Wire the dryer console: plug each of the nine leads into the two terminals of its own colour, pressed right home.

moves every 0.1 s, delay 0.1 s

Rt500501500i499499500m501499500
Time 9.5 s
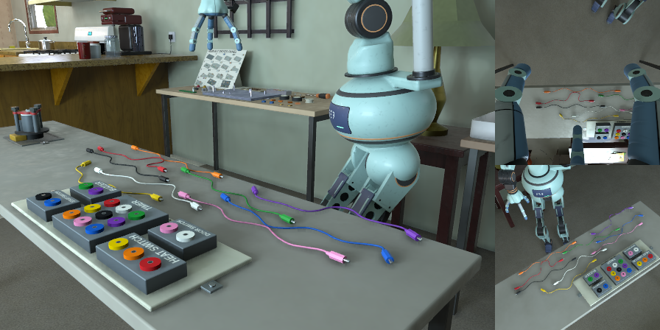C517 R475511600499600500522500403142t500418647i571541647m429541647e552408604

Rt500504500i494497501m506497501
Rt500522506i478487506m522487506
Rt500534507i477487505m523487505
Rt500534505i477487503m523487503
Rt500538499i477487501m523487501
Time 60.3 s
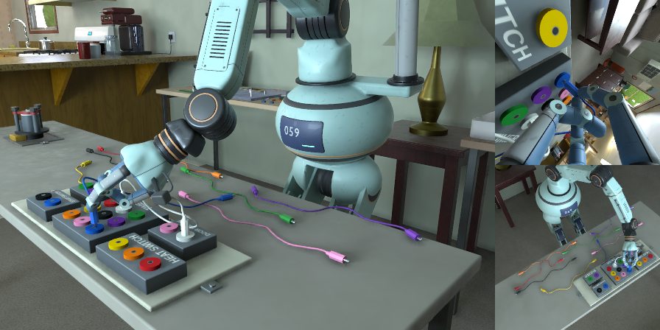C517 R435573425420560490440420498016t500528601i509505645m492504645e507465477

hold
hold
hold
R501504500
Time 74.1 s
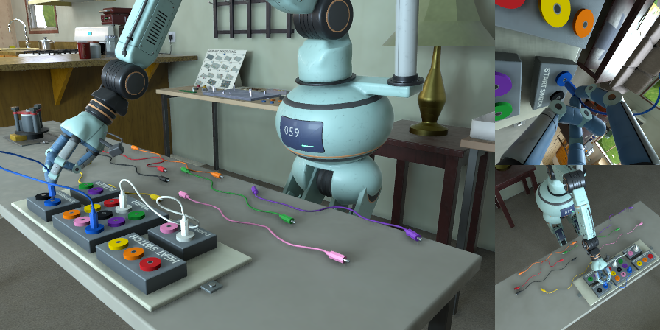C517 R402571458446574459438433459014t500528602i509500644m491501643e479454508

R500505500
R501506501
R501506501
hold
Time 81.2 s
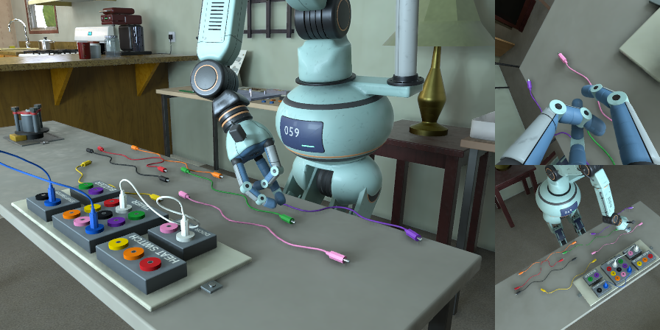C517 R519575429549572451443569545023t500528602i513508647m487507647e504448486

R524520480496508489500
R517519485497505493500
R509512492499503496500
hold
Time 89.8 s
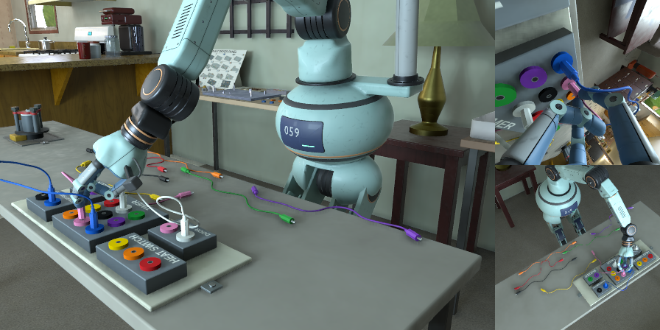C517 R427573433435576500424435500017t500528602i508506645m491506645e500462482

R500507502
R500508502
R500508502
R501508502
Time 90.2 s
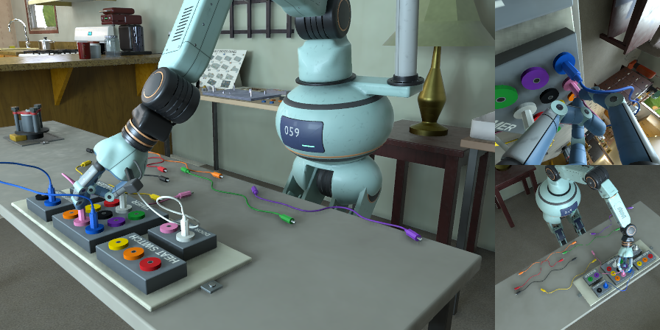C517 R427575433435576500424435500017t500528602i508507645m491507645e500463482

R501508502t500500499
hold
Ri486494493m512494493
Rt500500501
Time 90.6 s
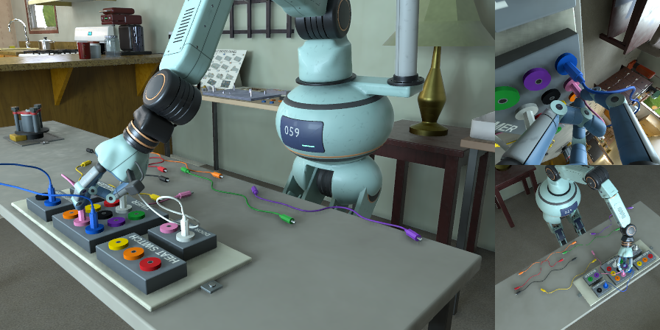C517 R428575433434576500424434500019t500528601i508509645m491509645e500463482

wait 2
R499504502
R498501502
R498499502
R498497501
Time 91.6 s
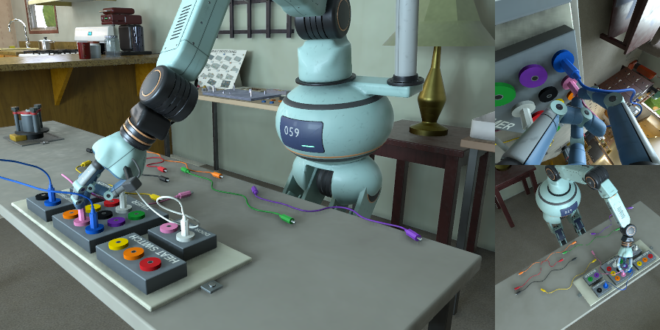C517 R427574433435576500424435500016t500528601i508505645m491504645e500462482

Ri504503499m494504499
Ri509505499m491505499
Ri509505499m491505499
Ri510506500m493504500
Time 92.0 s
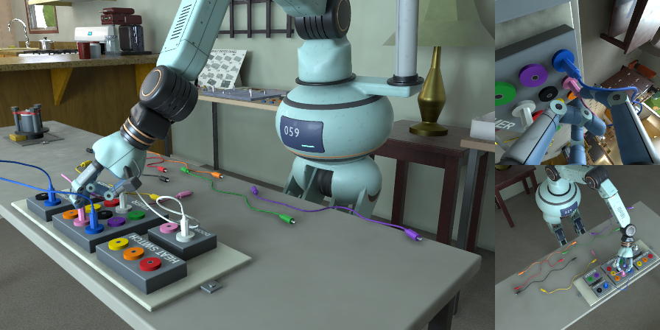C517 R427574434435576500424435500027t500528603i515509644m484509643e500462483

Rt500500499i502501502m500501502
Rt500500498i498499502m503499502
Rt500500499i495497502m504498503
hold
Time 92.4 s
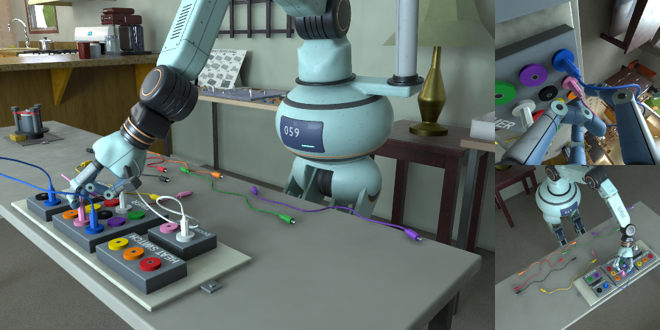C517 R427574434435576500424435500027t500528601i516509646m484509646e500462482

Rm502499501
Rt500500501
hold
hold
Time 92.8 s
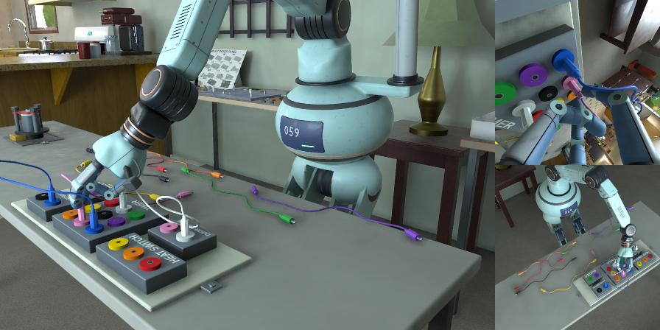C517 R427574434435576500424435500024t500528602i514508646m486508647e500462482

hold
hold
R510489500
R521477501500500499500
R528472505498497498500
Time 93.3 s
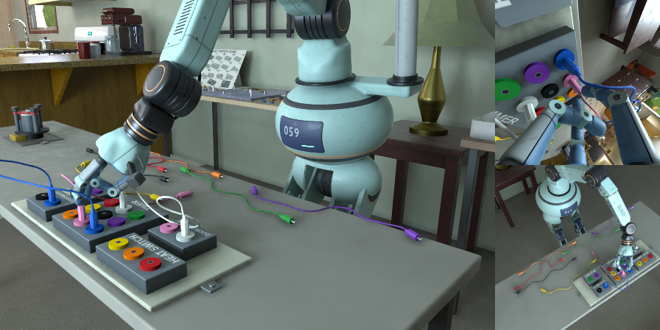C517 R433567434436577499423436500024t500528602i513508646m486508647e502456483

R529473510495493496500
R524479512493490494500
R519485513493488492500
R516490514494487490500
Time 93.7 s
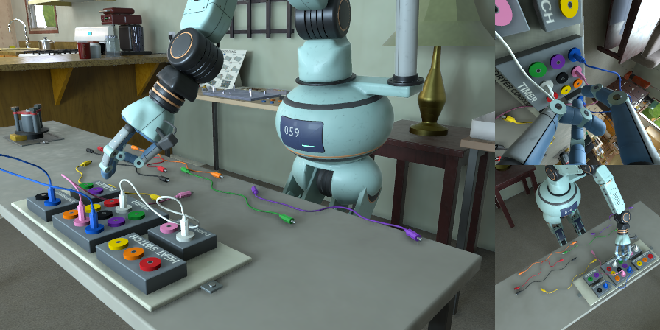C517 R442559438443580484419441495024t500528602i513508646m486508647e506439491

R514492516495486489500
R513494517496486488500
R512496517497487488500
R511497516497487488500
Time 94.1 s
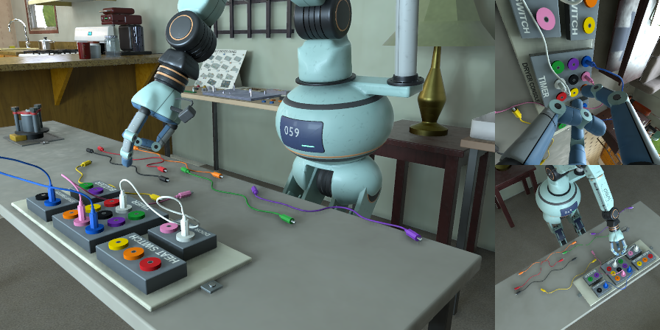C517 R449557444462587469413454481024t500528602i514508646m486508647e504430501

R510498516497486488500
R510500518496486488500
R510500519496486488500
R509500519496486489500
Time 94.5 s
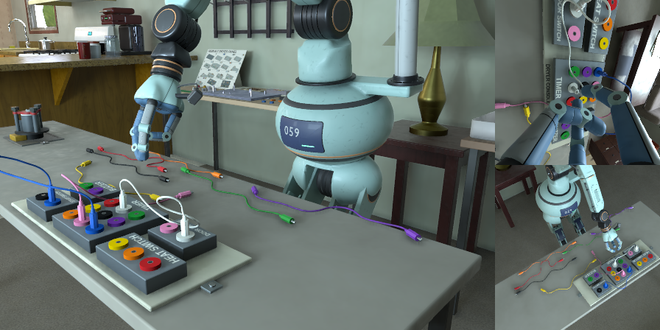C517 R454556451485589458412468464024t500528602i514508646m486508647e500427509

R509501520497486489500
R509502521499486489500
R508502522501486489500
R506502523504486489500
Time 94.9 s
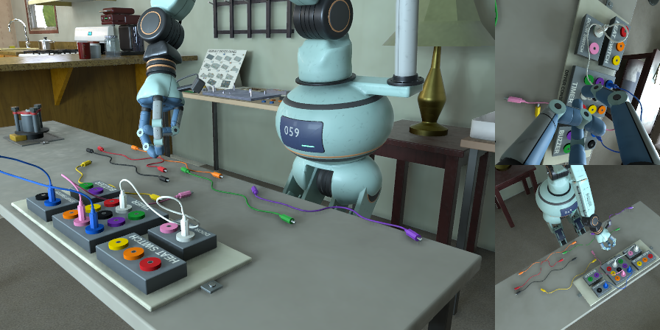C517 R459556460508589455418481447024t500528602i514508646m486508647e495428514

R503503523506487488500
R497505521508489489500
R491507518510490490500
R486509513513490490500
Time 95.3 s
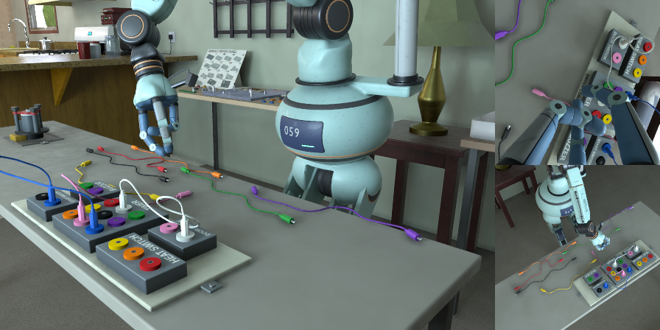C517 R458558470530590469427501432024t500528602i513508646m486508647e488434515

R483510508514491491500
R485513505515493492500
R488515504515494493500
R492516504516495494500
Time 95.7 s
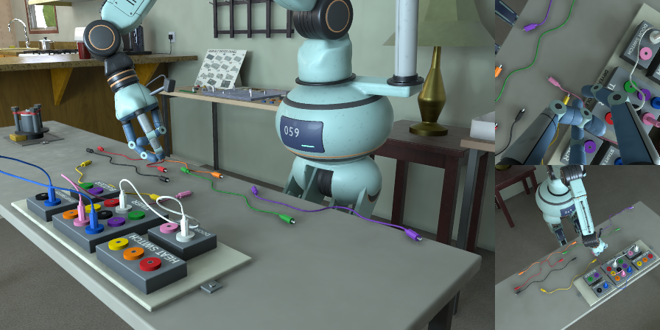C517 R452564474545589496437528427024t500528602i513508646m486508647e481449510

R496517503517495495500
R498517502517496496500
R500517503517496497500
R501517503517497497500
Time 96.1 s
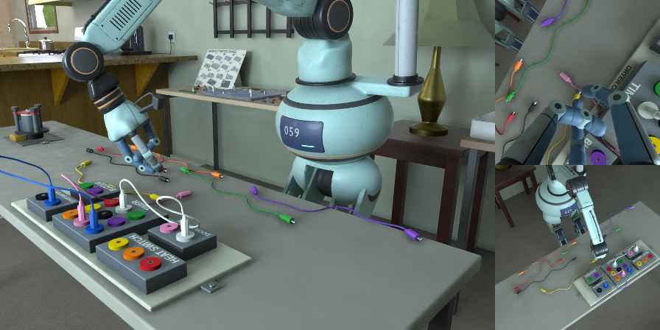C517 R451572476550584522444550434024t500528602i513508646m486508647e478465503

R502517502517498498500
R503517501517498498500
R504517502516498499500
R504516502514499499500
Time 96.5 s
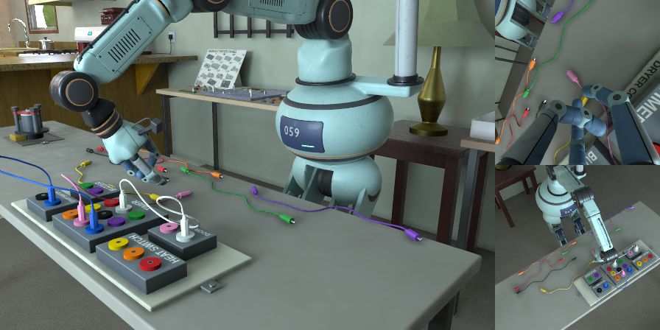C517 R453578477551576540447565446024t500528602i513508646m486508647e478483497

R503514502510499499500
R502509501505499500500
hold
hold
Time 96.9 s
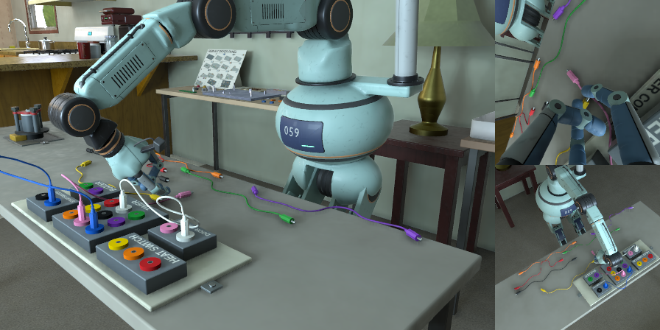C517 R453581478551571548448570452024t500528602i513508646m486508647e479492495

R508505510500504500500
R516509518500508500500
R516509516
R512509510500502500500
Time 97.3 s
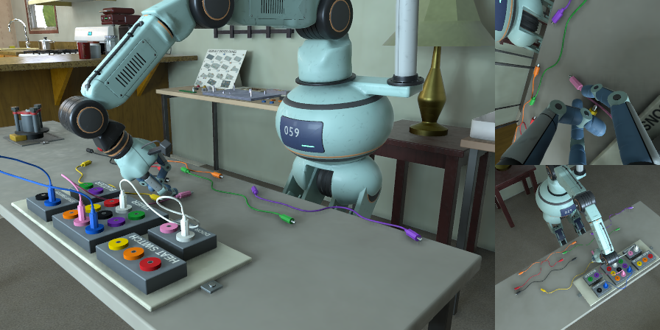C517 R459585483554571544444570455024t500528602i513508646m486508647e478485497

R507509505
R503508503
R500507501
R499505499
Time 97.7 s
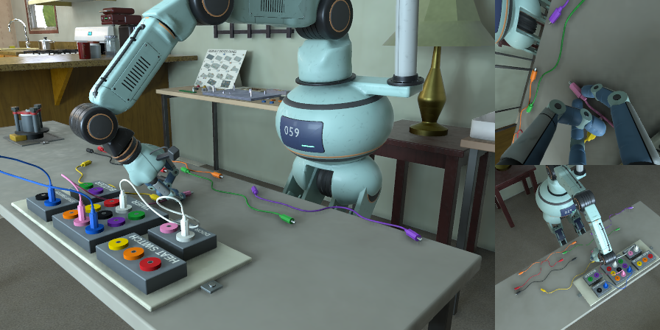C517 R460588485555571544444570456023t500528602i514507646m486507647e478486497

R499503499
Ri500503501m501503501
Ri500505502m501505501
Ri499508502m501508501
Ri490500499m510500498
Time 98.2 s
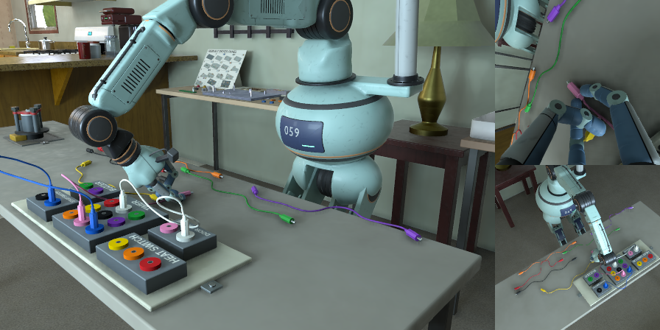C517 R460588485555571544444570456022t500528602i513506646m487506646e478487497

Ri479493487m520493488
Ri481493488m518492489
Ri485495490m514495491
Ri487500493m513498493
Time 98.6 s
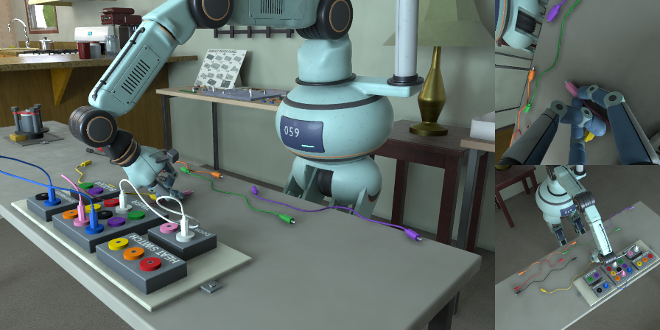C517 R460589485555571544444570456015t500528602i508501644m491502644e478487497

Ri487501494
Rm513499494
hold
hold
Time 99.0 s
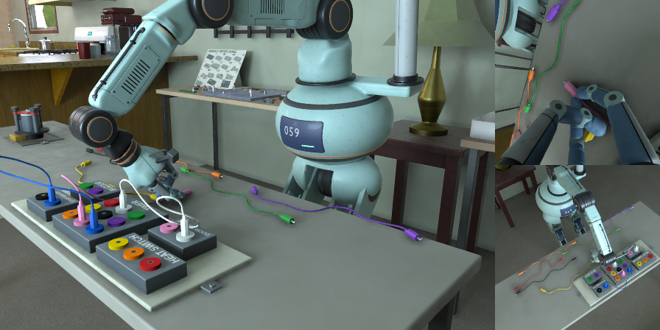C517 R460589485555571544444570456015t500528602i509502644m491503644e478487497

hold
hold
R500487499497499502500
R501473498493499505500
R502467497489499508500
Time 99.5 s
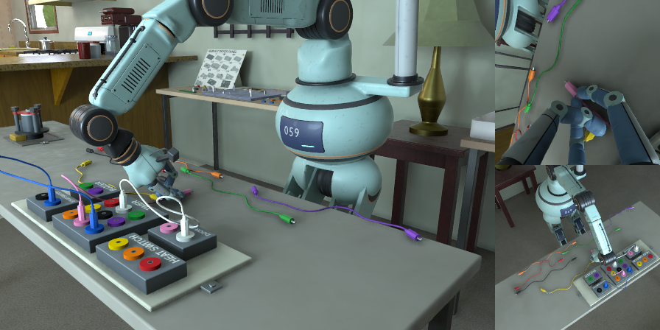C517 R460583484551575541442566452015t500528602i509502644m491503644e479477497

R502467497487499510500
R502468495486499511500
R503469493486499512500
R504471490486499512500
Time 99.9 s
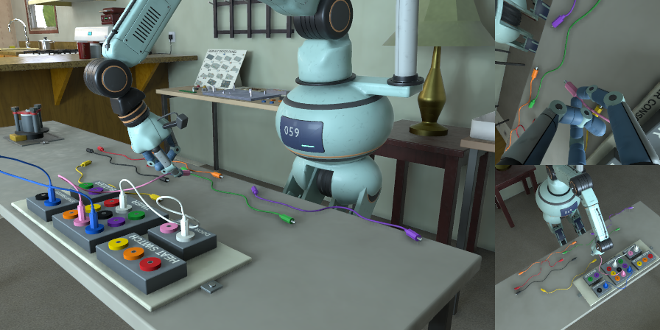C517 R461572482539588527435547441015t500528602i509502644m491503644e485451502

R506472487487499512500
R507474483487500512500
R508477481487500512500
R508481479487500512500
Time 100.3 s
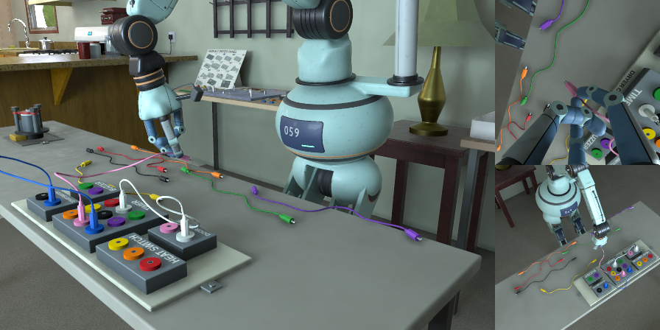C517 R463559474519598506428518433015t500528602i509502644m491503644e496433507

R509483476487500512500
R510486475487500512500
R510489474487500513500
R510491473487500513500
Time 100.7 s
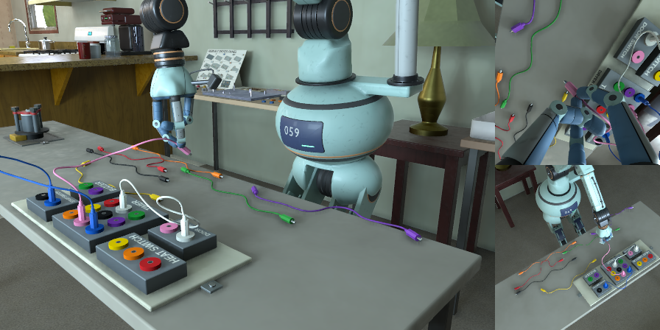C517 R466553464502599489427494431015t500528602i508502644m491503644e505423509

R511492471487501513500
R511494471487501513500
R510496471487500513500
R508499471488500512500
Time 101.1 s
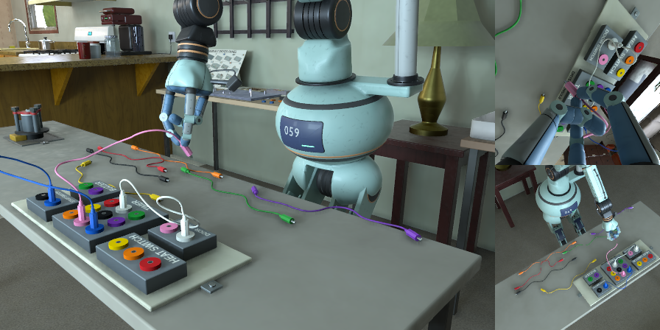C517 R470550451483594471431467436015t500528602i508502644m491503644e512420508

R507502471488501513500
R505506472489501513500
R503511473490501513500
R499516475490502514500
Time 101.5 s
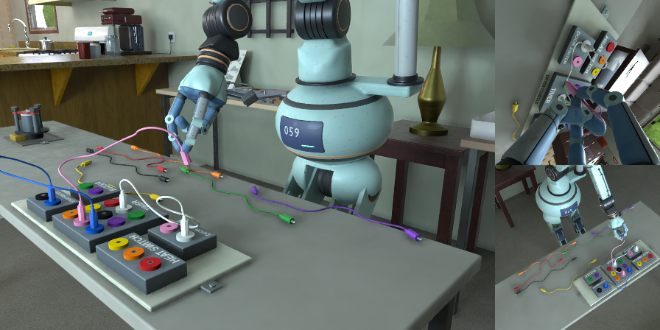C517 R472551438465583456439445444015t500528602i508502644m491503644e514424501

R496522478491502514500
R493528481493501512500
R491531484495501509500
R490528488
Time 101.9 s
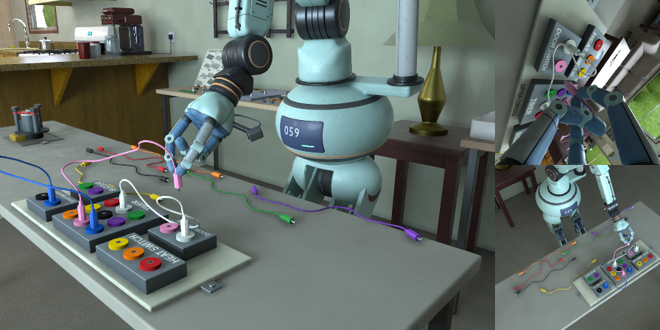C517 R469563428449569448450427453015t500528602i508502644m491503644e512438488

R492522492499501502500
R495512496
R499505499500500500500
hold
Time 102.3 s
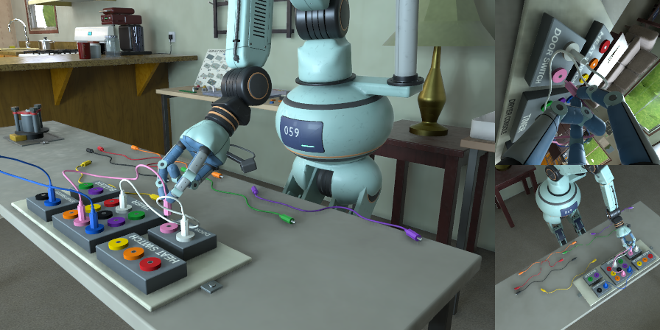C517 R467569426447567448451426454015t500528602i508502644m491503644e510445485

hold
hold
R500503500500499501500
R500506501
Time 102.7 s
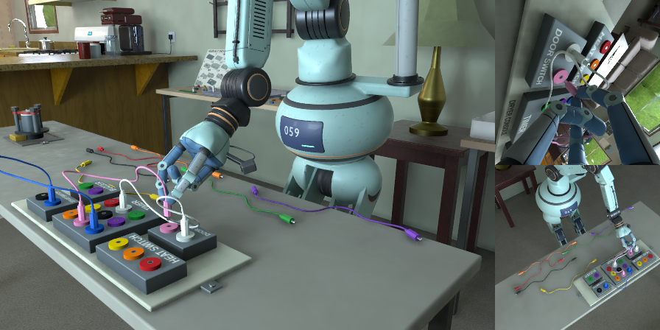C517 R467570426447567448452426453015t500528602i508502644m491503644e510445484

R500507501
R500506500
R500506500
R500505500
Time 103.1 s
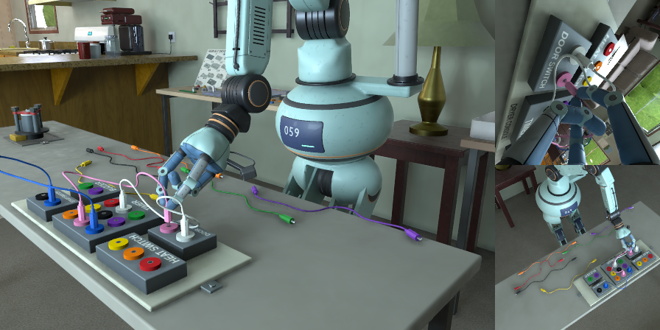C517 R467572426447567448452426453015t500528602i508502644m491503644e509447483

R500505500
R501505500
R501504501501500500500
hold
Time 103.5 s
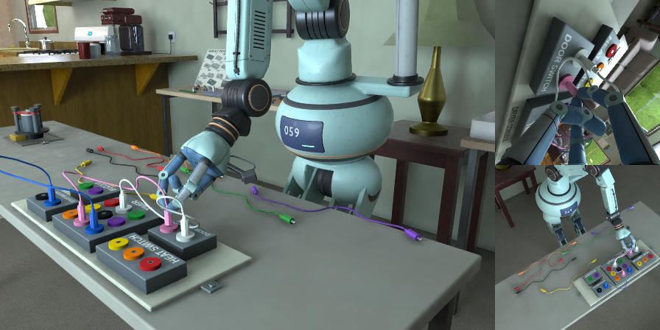C517 R467574426447567448452426453016t500528602i508504644m491504644e509449483

hold
R500502500
hold
R500504500
R500505499
R501506500
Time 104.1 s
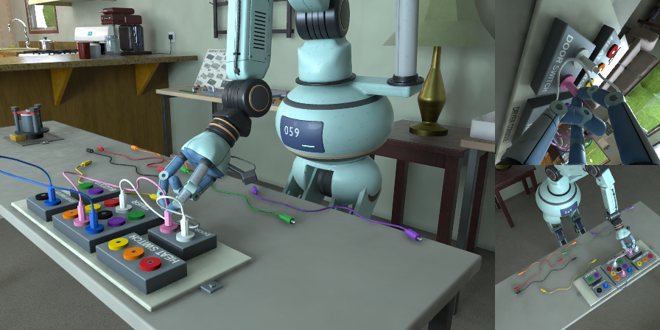C517 R467574426447567448452426453016t500528602i508504644m491504645e509449482

R501506501
R501507501t500500499
R501507500i487496493m513495493
R501507500
